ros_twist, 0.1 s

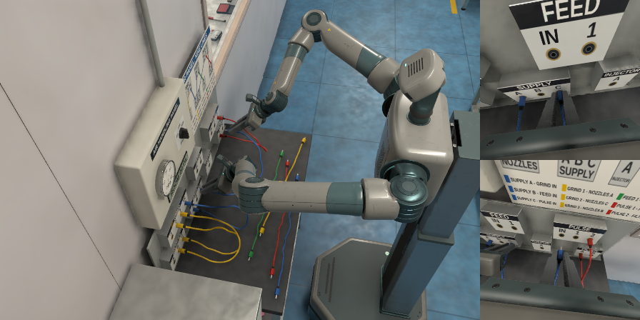R 704 -202 229, 70 2 -71, 2 -100 -1, 16. L 780 20 80, 71 1 -71, 0 -100 0, 16. Base. Camera 324 1038 1515, 18 -63 -75, -97 -23 -4

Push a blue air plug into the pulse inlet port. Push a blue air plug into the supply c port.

right_twist: {linear: {x: 0.000, y: 0.000, z: 0.000}, angular: {x: 0.00, y: 0.00, z: 0.00}}
right_gripper: {position: 0.000}
left_twist: {linear: {x: -0.007, y: 0.002, z: 0.001}, angular: {x: 0.00, y: 0.05, z: -0.01}}
left_gripper: {position: 0.030}
cmd_vel: {linear: {x: 0.000, y: 0.000}, angular: {z: 0.00}}
